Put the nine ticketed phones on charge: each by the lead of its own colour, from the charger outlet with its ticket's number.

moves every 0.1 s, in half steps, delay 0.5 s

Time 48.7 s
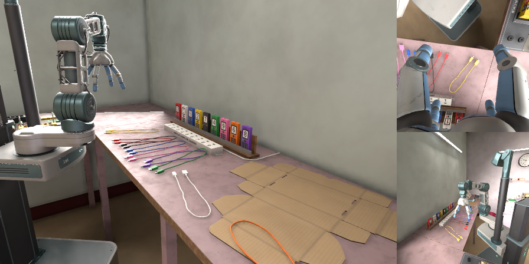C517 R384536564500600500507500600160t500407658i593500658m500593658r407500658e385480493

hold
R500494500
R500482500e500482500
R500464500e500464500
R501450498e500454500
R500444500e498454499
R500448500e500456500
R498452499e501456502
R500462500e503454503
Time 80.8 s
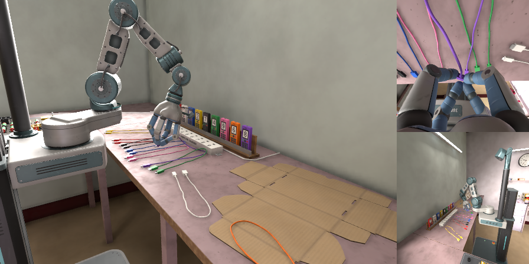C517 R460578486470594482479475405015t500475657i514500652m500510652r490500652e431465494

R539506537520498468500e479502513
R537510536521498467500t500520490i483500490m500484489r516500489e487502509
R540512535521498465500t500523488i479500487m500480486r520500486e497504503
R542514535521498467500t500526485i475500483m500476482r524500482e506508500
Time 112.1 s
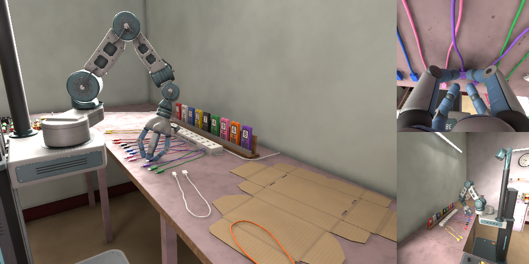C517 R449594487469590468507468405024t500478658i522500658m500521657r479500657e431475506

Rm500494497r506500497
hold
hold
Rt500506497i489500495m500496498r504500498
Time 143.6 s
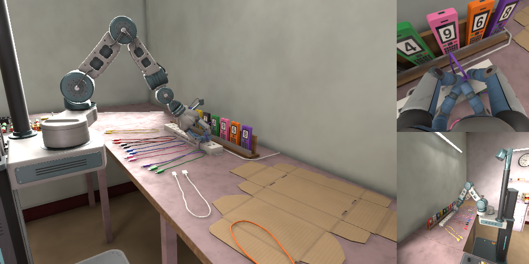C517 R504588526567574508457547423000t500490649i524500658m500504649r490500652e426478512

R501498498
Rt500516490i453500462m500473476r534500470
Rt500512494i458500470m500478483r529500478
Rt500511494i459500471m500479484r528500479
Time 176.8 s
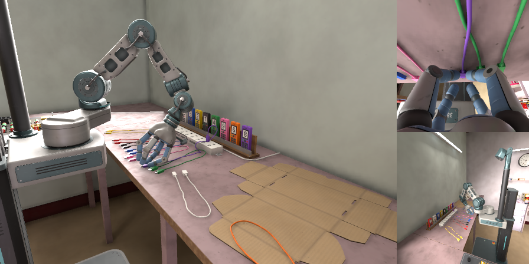C517 R448594474446579470487457411027t500479656i522500656m500525658r475500658e447482500

hold
hold
hold
R497506497
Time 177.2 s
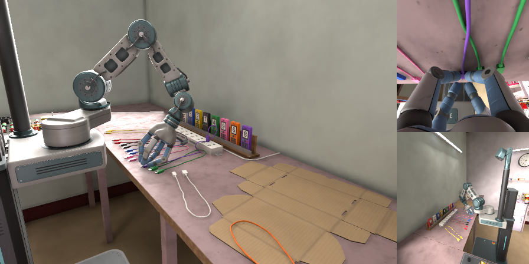C517 R448594474447579470487457411017t500482656i518500656m500518658r482500657e447482500

R497500497
R494490500
R488482505499498502500
R476476516499496502500
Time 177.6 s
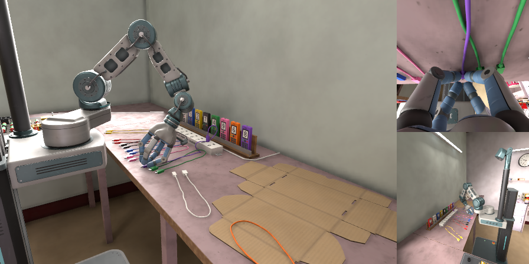C517 R448594474447579469487456411013t500483656i518500656m500515656r486500656e447482500

R465476525499492502500
R457476533499492504500
R456480535497492503500
R465486527497492503500
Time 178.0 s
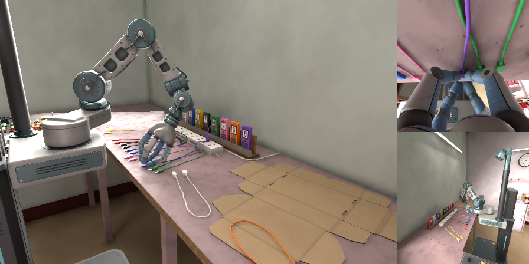C517 R448593474447579469487456411014t500482657i518500657m500515656r486500656e446482500

R476492518
R489496507
hold
hold
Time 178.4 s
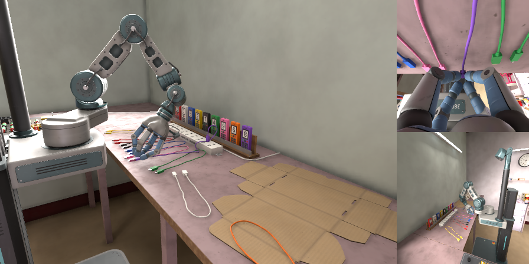C517 R440588480447578466492455411014t500482657i518500657m500515656r486500656e438478504

R500500500
R499502502
R496506505498498506500
R492510512493498510500
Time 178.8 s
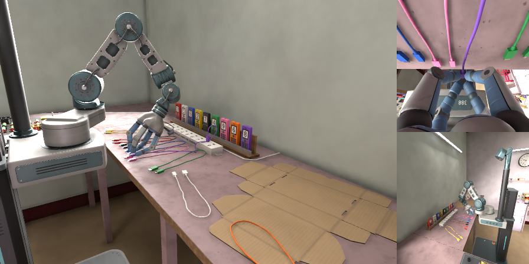C517 R436586483447577463495454411014t500482657i518500657m500515656r486500656e433476507

R488518519489498516500
R486526525487496517500
R488528519490496514500
R492524512495498509500
R496520505
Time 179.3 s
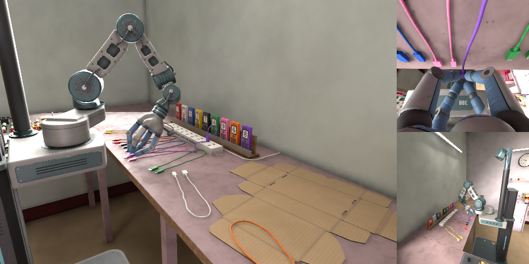C517 R435587484445575462497453412014t500482657i518500657m500515656r486500656e434477507

R499520502
R499520502
R500514500
R500510500
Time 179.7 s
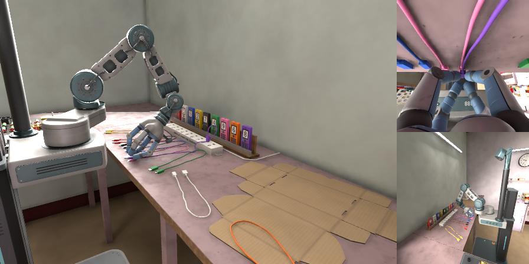C517 R432591488439565455505446416014t500482657i518500657m500515656r486500656e440485515

R500510500
hold
hold
hold
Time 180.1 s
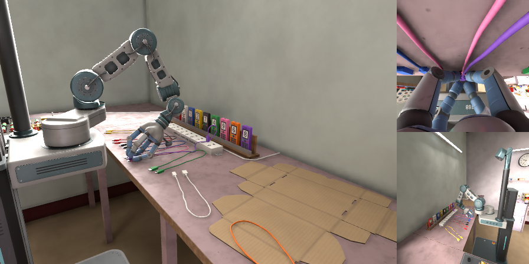C517 R432594488438564455505446416013t500482657i518500657m500515656r486500656e443488516

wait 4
Rt500505499i492500497m500495498r505500498
R500508500t500515492i478500487m500481488r519500488
R500500500502500499500t500525484i463500473m500467475r533500475
R501488498504500495500t500530479i456500464m500463468r536500468
R505466497508500488500m500465470r534500470
R515446498514500481500t500524484i462500471m500471476r528500477
R537436501518500476500t500519489i468500479m500478484r522500485
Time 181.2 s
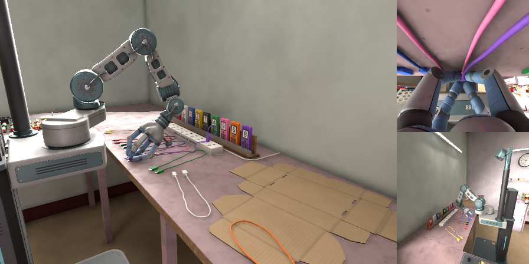C517 R432594488438564455505446416011t500483657i518500657m500513655r488500655e443488516

R561434504518500474500t500514493i476500486m500485490r514500491
R578434505521502473500t500515492i473500484m500483489r517500489
R586436505521502471500t500519489i468500479m500478485r521500485
R590436506522500469500t500522486i464500474m500474480r525500480
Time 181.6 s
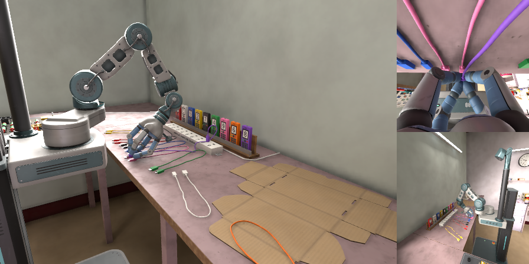C517 R433589488443570458501449414005t500484655i517500656m500509653r492500652e439483514

R588436506522500469500t500525484i461500470m500470476r529500477
R588438506522502469500t500527481i457500465m500467471r532500472
R590440506522502469500t500528480i456500463m500466469r533500470
R589444508522502469500t500528481m500466470
